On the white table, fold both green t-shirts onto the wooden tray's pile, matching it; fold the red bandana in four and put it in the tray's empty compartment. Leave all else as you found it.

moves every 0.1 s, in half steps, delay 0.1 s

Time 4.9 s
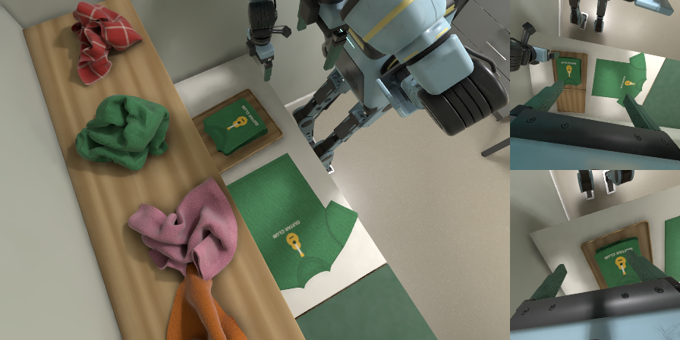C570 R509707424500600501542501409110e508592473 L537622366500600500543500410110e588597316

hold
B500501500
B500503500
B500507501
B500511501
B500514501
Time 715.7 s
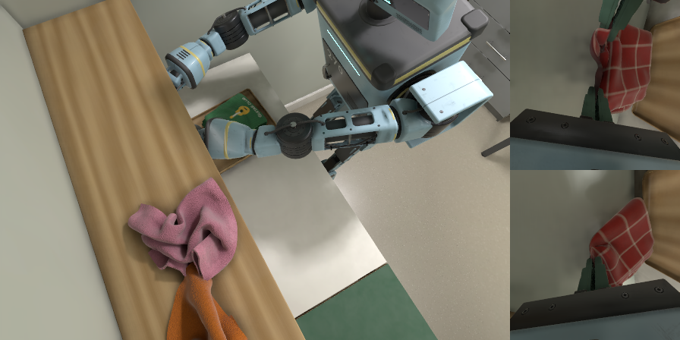C570 R399712349441539429545589512003e485684443 L410709327416545471543589514003e531668335

hold
hold
hold
hold
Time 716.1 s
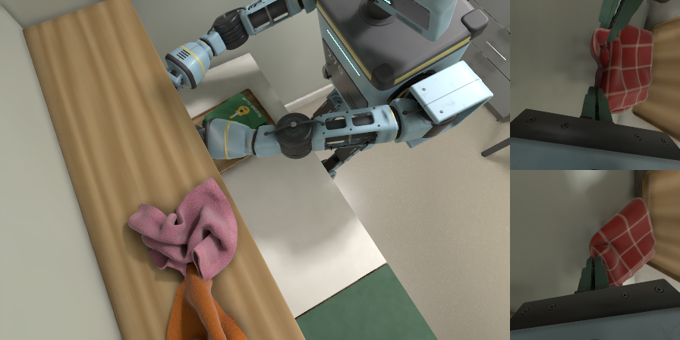C570 R399712349441539429545589512003e485684443 L410709327416545471543589514003e531668335

hold
hold
hold
hold
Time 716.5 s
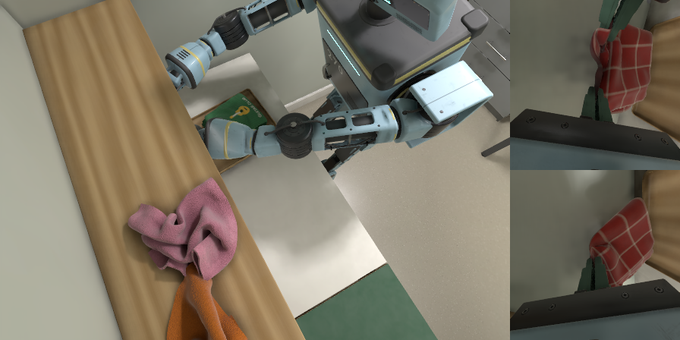C570 R399712349441539429545589512003e485684443 L410709327416545471543589514003e531668335

hold
hold
R504506497500498500500 L506506496502498496500
R510512494501498498500 L511514494503496495500
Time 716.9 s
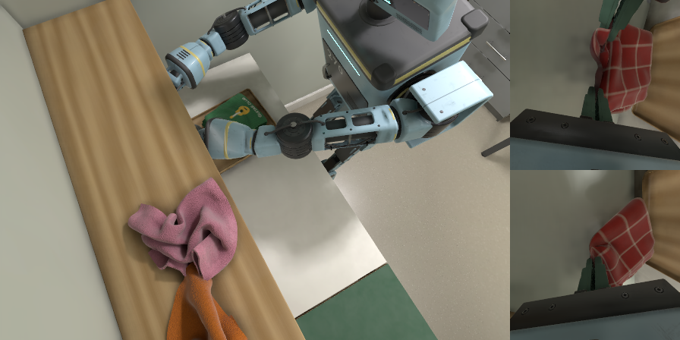C570 R399712349441539429545589512003e485684443 L410709327416546471543589514003e531668335

R514520493503496495500 L516520494503496493500
R516524494504494491500 L519524498504494491500
R517528501507492490500 L522528504505494489500
R519530507507492490500 L526530510507494490500
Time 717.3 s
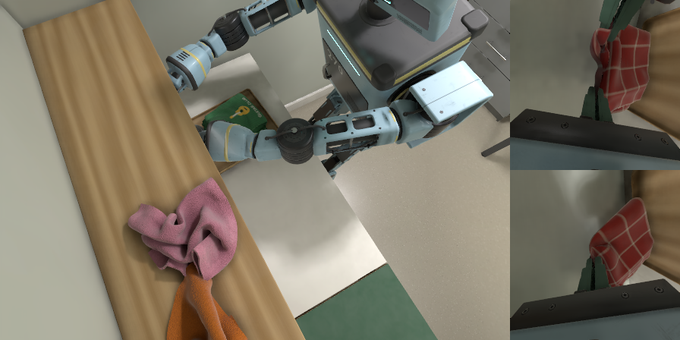C570 R402716348446544428548586516003e485684442 L414714326420551469548586519003e532668331

R521530512508494488500 L527530513507492490500
R524528514510494489500 L527528517508492488500
R524526516510492489500 L527528517510494489500
R524526516510492489500 L527528517510494489500
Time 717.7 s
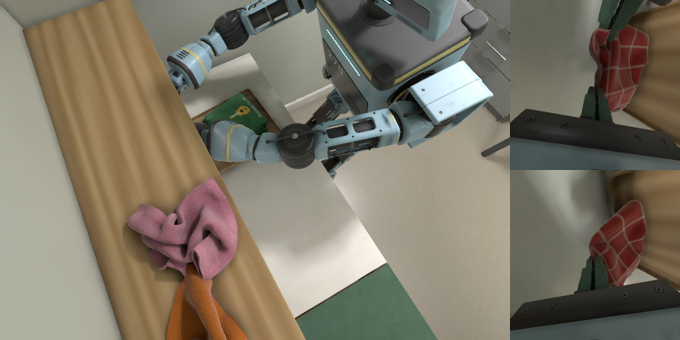C570 R406723350453552429554581524003e485685444 L419720329426559468553581526003e532669328

R522526515510494489500 L527528517510494487500
R521528516510494489500 L525528518510494487500
R520526518510494487500 L522528519510494487500
R518526517512496488500 L523528522512496488500
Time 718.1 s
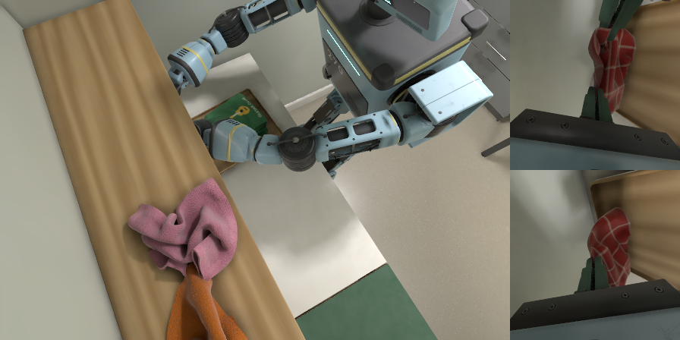C570 R411728354461561430559574532003e485686447 L425727333433567470558574535003e533671326

R518524517512496488500 L522526519512496488500
R518524517512494488500 L523526517512496488500
R518524517511494490500 L522526519510494487500
R519524516511494490500 L522526519510494489500
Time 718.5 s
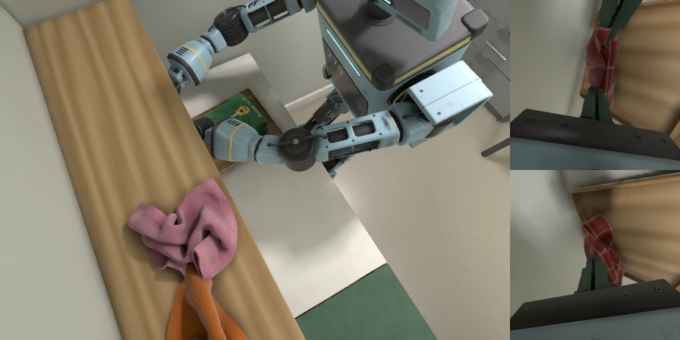C570 R415734358470570435564565540003e485685449 L430732337440576474563565543003e533672327

R519526516512496488500 L520526518511494490500
R518524513512496488500 L521526516512496488500
R518524513512494488500 L521526516512496488500
R517524515512494488500 L521526516512496488500
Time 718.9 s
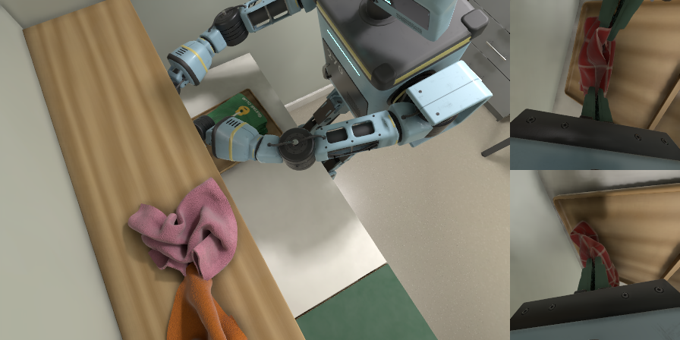C570 R419739361478577440567556548003e485685448 L434738341447582478566556550003e534674328

R516524514511496490500 L521526516511496490500
R515522511511496490500 L519524516511496490500
R515522511513496491500 L518524513512496488500
R513520510513496491500 L516522512512496488500
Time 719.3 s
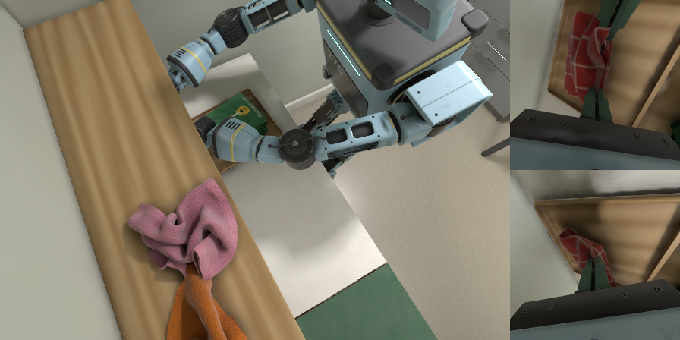C570 R423744364486583447570546555003e485685446 L438743344454588484568546557003e534676329

R512518508511496490500 L515520511511496492500
R510514507511498492500 L512516508510496494500
R508510506507498494500 L508512506507498494500
R505508504506498496500 L505508504506500496500
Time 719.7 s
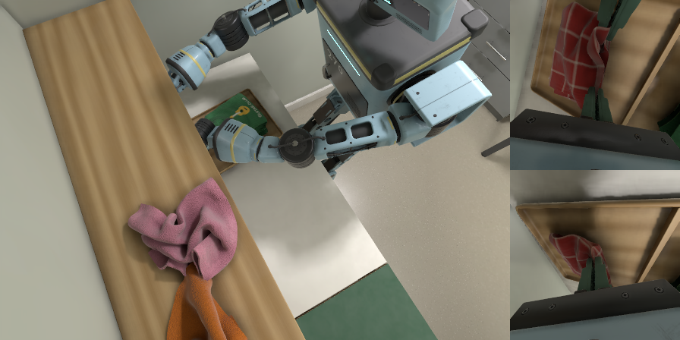C570 R425747365493588453571537560003e485684442 L441748347460591490569537562003e535678330

L503504504504500497500
hold
hold
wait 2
R498490499497502501500 L497492496496500503500
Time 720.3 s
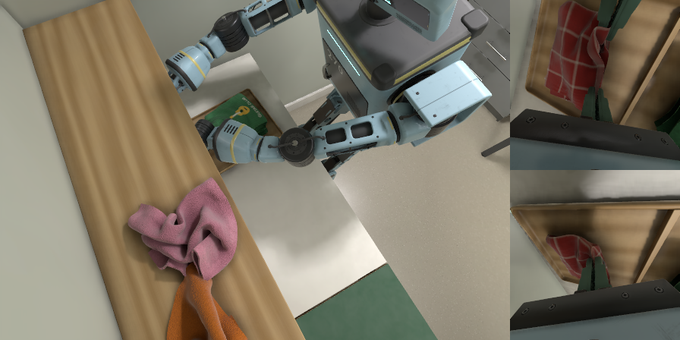C570 R425748366494589455571535561003e485683441 L442748347462592492570534563003e535679331

R498480499494502504500 L495480496493500506500
R496472498490502506500 L493470492490502506500
R494468495488504507500 L491462491488504507500
R492462494487506509500 L489458490486504511500
